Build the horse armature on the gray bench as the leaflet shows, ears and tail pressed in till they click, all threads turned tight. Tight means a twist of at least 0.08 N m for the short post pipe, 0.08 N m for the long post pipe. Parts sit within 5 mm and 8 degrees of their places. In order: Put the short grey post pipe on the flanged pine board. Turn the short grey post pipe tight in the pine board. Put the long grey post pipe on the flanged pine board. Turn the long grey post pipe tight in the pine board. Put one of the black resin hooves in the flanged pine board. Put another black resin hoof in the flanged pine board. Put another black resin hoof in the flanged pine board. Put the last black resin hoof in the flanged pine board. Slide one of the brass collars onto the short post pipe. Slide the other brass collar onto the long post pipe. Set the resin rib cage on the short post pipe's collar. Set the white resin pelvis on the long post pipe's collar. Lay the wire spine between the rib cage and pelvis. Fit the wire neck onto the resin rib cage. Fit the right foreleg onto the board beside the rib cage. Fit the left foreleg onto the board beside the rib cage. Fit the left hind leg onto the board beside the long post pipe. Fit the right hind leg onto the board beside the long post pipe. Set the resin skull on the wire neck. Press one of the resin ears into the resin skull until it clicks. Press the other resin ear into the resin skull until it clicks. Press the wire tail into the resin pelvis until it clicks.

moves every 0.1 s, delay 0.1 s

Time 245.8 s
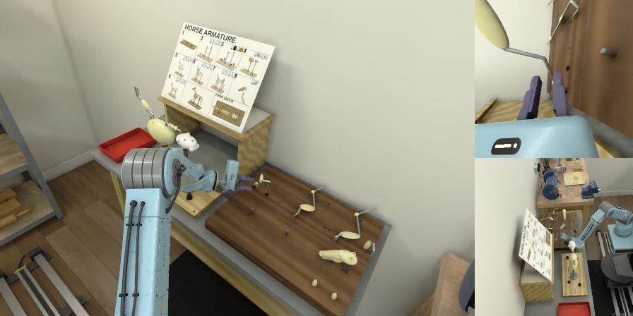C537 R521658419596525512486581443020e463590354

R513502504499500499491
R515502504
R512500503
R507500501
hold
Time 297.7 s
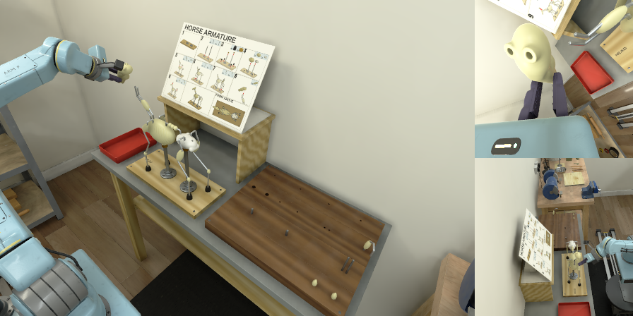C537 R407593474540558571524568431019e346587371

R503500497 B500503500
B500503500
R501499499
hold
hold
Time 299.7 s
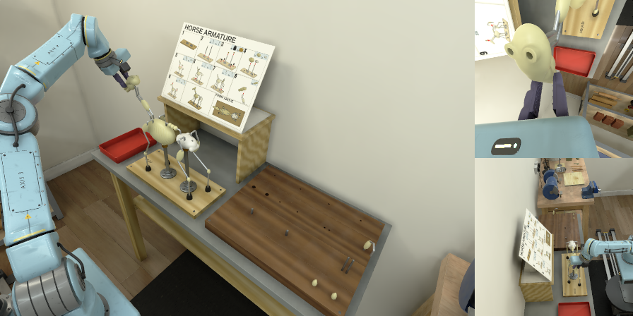C537 R408600478531591527464537414019e371587393

R497505501
R499505501
R500505500
R501506500
R500506500
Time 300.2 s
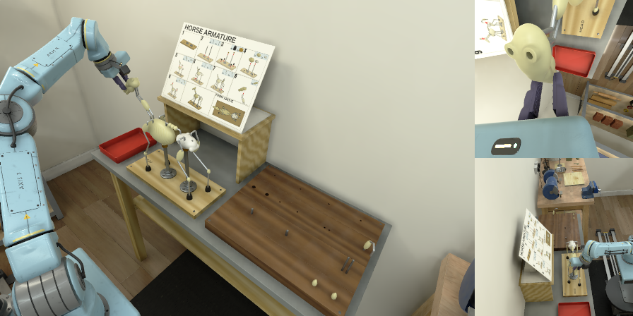C537 R408603478530591527465537414019e369588393

R500506500
R500505500501499500500
R500505500
R500503500500500500500
R500501500
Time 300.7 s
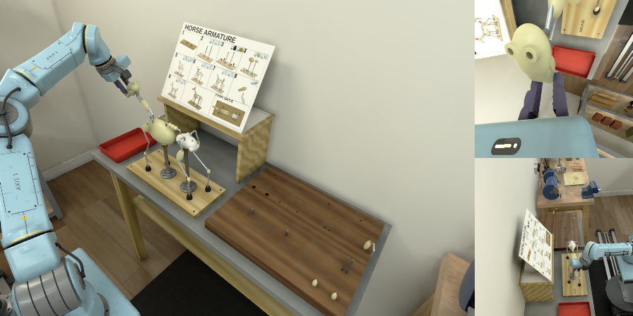C537 R408606478530591528465538414019e367589392

hold
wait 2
R501500501500501501500
R502500502499502501500
R503500503499502501500
R503501503499502501500
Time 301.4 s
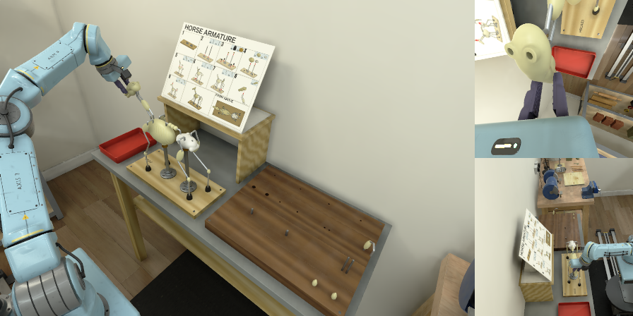C537 R408606478530592527464537414019e368589393

hold
R501500500500501501500
R499500499500500501500
R499501499500499500500
R499501499500499500500
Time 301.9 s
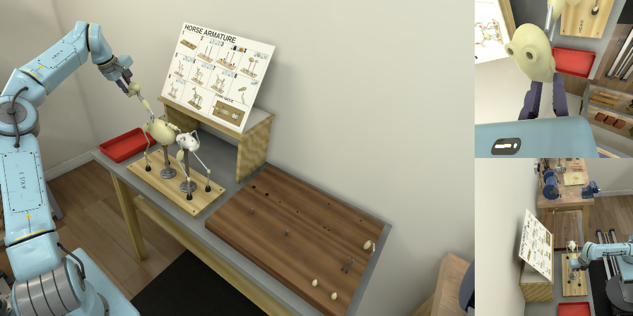C537 R409605479530592525462535415019e370589395

hold
hold
R500500500500500501517
hold
hold
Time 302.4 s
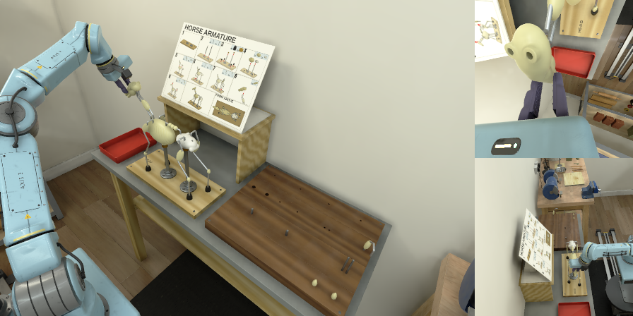C537 R408606479529592525463535414020e370589394

hold
hold
hold
R499498499
R497495496
R495487493
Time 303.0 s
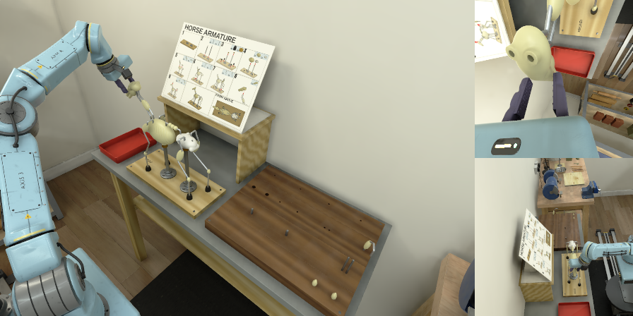C537 R408605478529592525462535414036e370589394

R493477492
R495470492
R501468491500501500500
R508473489501502501500
R512483488501503502500
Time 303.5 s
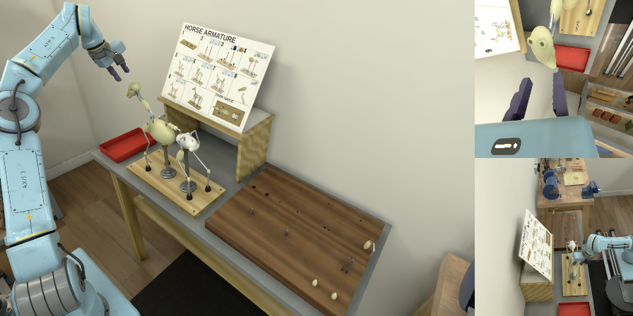C537 R408590473529592526461536415036e376583391

R516495485500504502500
R523505480501506502500
R530513472502507503500
R535518466502508504500
R540520464501509504497
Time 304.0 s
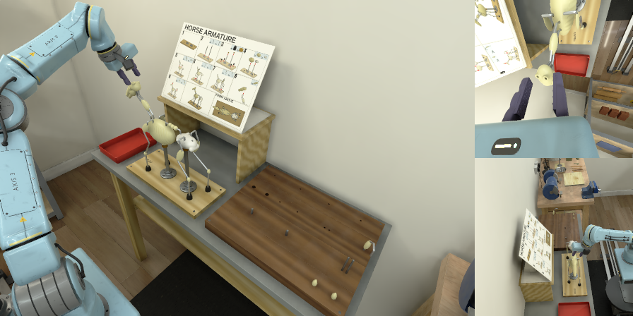C537 R422594461526593524450535421036e372577382

R541521462501510504500e493495489
R541521462502509503500
R541521462502509503500
R541520463502510504500
R542521463501510504500
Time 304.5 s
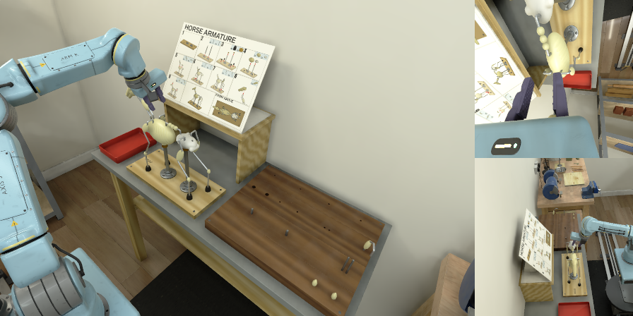C537 R445606441523595523434532432033e372574378

R541521463501509504500
R542521462502509504500
R542521462502510504497
R542521462502510504500
R541521463501509504500
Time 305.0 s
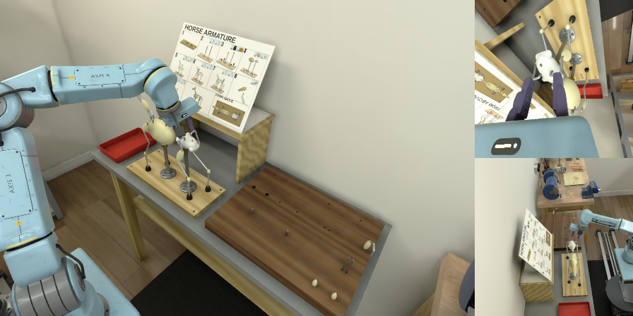C537 R469618421519596522420528446030e383572380

R542521462501509504500
R542522462502510504500
R542522462502510504500
R541521463502509504500
R541521462502509504500
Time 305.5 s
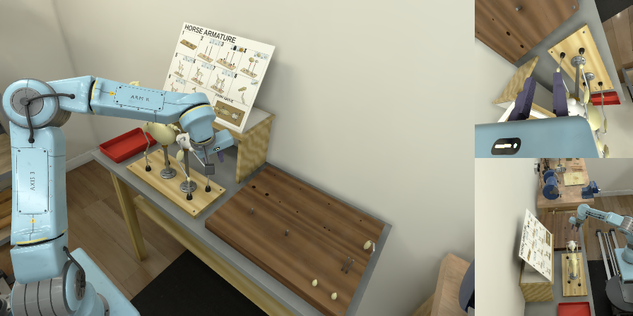C537 R490628404515597521411522460030e399571382

R542521461502510504497
R542521462501510504497
R540521463501509504500e550513502
R541522462502510504500e553515499
R542522462502510504500e554516495
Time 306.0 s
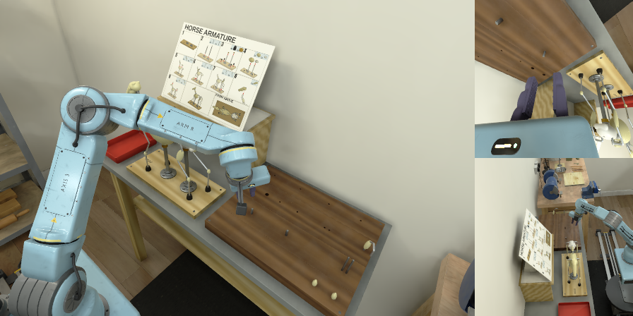C537 R515641382510597522403514480027e431576384

R542521462502510504500e554517491
R541521463502509504500e553519487
R541522463502509504500e552521483
R541522462502510504497e551524479
R540522462502510504497
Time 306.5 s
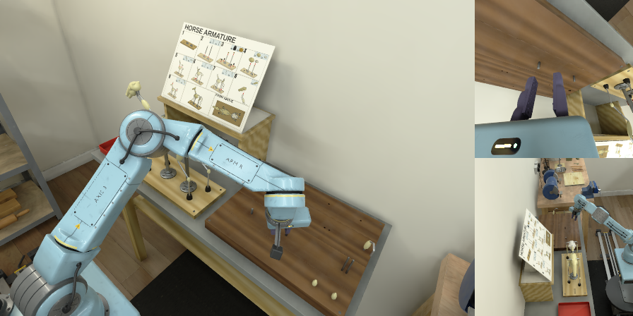C537 R538653363506597523400506498027e461587378

R540521463502509504500
R538520466502509504500
R531519472501508503500
R524519479501506502500
R515519487
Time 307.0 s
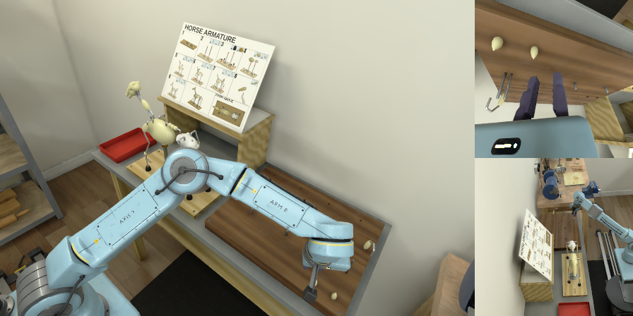C537 R558664347503597525401499513024e482600364

R507519493500502500500
R503515498500501500500
R501507499
hold
hold
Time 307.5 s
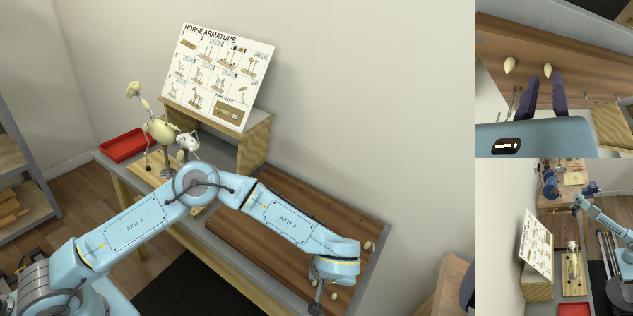C537 R560670345503597525401499515024e485604363

hold
R501506500500500499497
R501511500500501499495
R502513500
R502510500500500499500
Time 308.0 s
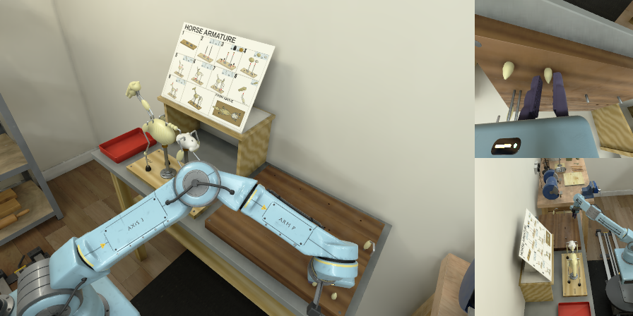C537 R560673345504597525401500515019e486606363

R501506500
R500502500
hold
R500500500499500500481
hold
R500500500500500500500
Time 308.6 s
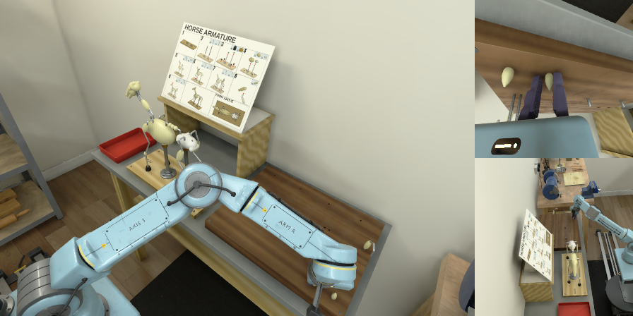C537 R561675345504597525401501515012e486607364

hold
hold
hold
hold
hold
R500491500
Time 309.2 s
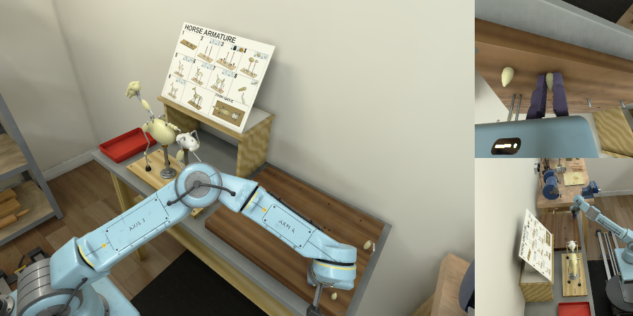C537 R561675345504597525401501515011e486607364

R500482500
R498476502
R496476505500501500500e492489504
R489477513500502500500
R481479521500503500500
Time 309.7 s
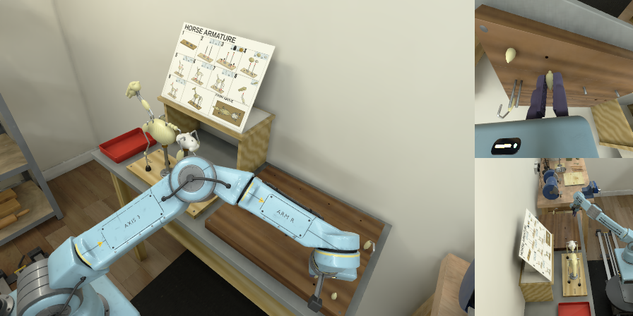C537 R558664348505597525401501517011e482600365

R474475528499504499500
R469471534499505499500
R468471534500505500500
R470473531500505500500
R478480524500504500500
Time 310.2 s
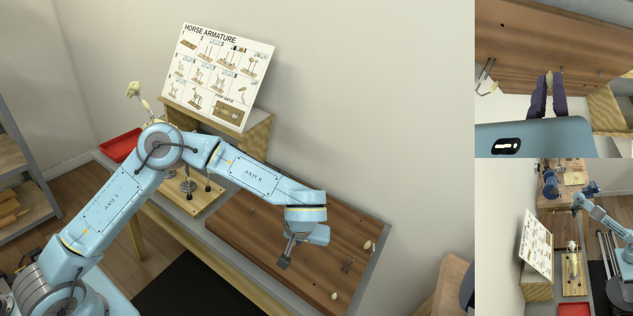C537 R542649363509597524403502526011e461586376

R485486517499502500500
R493493508
hold
hold
hold
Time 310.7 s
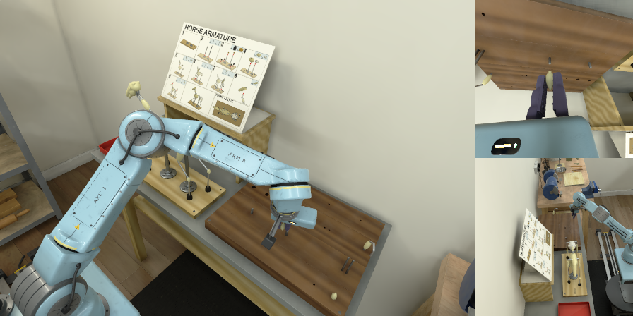C537 R537646368509597523404502528011e456584378

B500501500
B500507500
B500517500
B500530500
B500541500
B500550500
